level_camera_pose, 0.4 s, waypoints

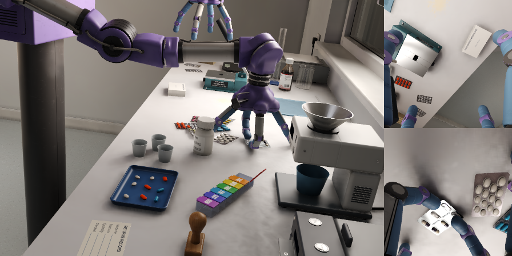R 213 474 1136, 0 100 0, -11 0 99, 31, tips 0 -30 162, 132 0 168, 0 21 159, -134 0 168. L 65 247 1670, 0 100 0, -31 0 -95, 195, tips 0 110 179, 110 0 179, 0 -110 179, -110 0 179. Camera 478, 3 36 93, 100 -9 0
R553618534500600500489500599031t500500500i500500500m500500500r500500500 L516562668500600500469500405195t500500500i500500500m500500500r500500500

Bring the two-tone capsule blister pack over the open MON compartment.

R553615534500600500489500599022t500504498i486500508m500495500r504500503
